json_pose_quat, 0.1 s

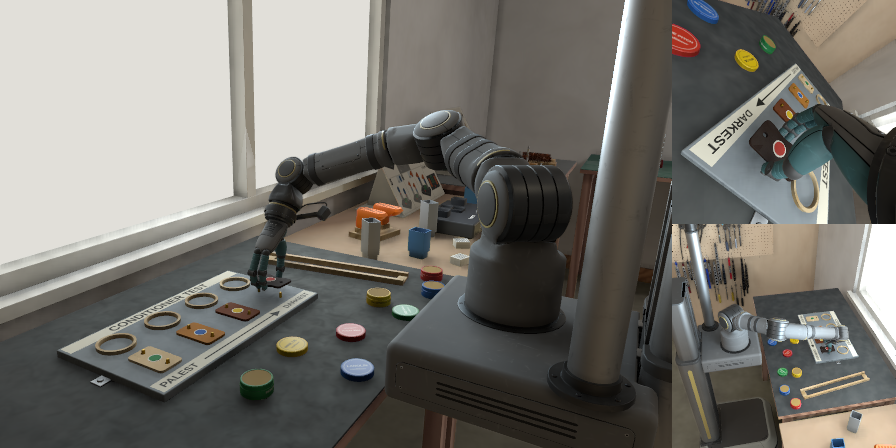R 525 -50 45, 0 0 -100, 0 100 0, 42, tips 13 11 105, 18 65 106, 4 65 105. Base. Camera -66 758 453, 46 -84 -28, -87 -49 2
{"arm": {"position": [0.525, -0.050, 0.045], "rotation": [0.000, 0.002, 1.000, 0.002], "gripper": 0.042, "thumb": [0.013, 0.011, 0.105], "index": [0.018, 0.065, 0.106], "middle": [0.004, 0.065, 0.105]}, "base": [0.000, 0.000, 0.000]}

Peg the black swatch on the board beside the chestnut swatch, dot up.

{"arm": {"position": [0.526, -0.049, 0.037], "rotation": [0.000, -0.009, 1.000, 0.002], "gripper": 0.040, "thumb": [0.013, 0.012, 0.105], "middle": [0.004, 0.064, 0.105]}}
